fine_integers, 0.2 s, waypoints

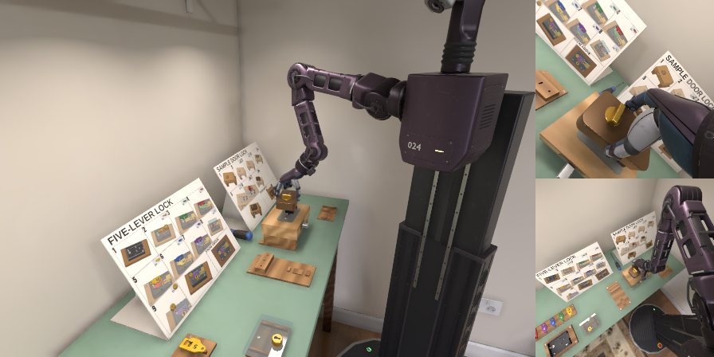R 200 -434 175, 0 1 -100, 63 -78 0, 64, tips 13 2 105, 19 79 107, 5 78 105, -9 36 47, -18 35 43. Base. Camera 862 343 652, -55 -75 -37, -80 60 -2
19956,-43388,17525,-29587,-10452,-77,6351,1302,238,10499,1915,7898,10691,494,7800,10518,-866,3592,4664,-1838,3480,4255,0,0,0

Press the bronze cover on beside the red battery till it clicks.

18452,-44163,16874,-30082,-8951,17,4866,1412,3043,10201,1891,7045,10803,445,5982,10207,-875,3619,4628,-1800,3486,4293,2,2,1
